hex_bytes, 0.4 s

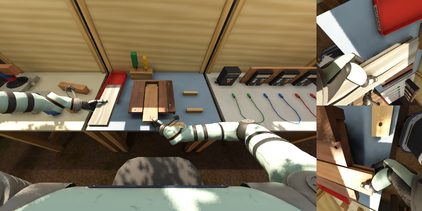R -39 574 305, -71 0 71, 0 100 0, 15, tips 13 24 104, 20 51 105, 3 52 105. L -284 466 347, 93 2 37, 0 -100 4, 15, tips 13 -25 104, 16 -52 105, 4 -53 105. Base. Head 0 52. Camera 1456, 0 81 58, 100 0 0

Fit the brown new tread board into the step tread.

8727EB873800800800FE38008008008008008008008008007FC8027FE800800800FFF800800800800800800800800800800800800800800
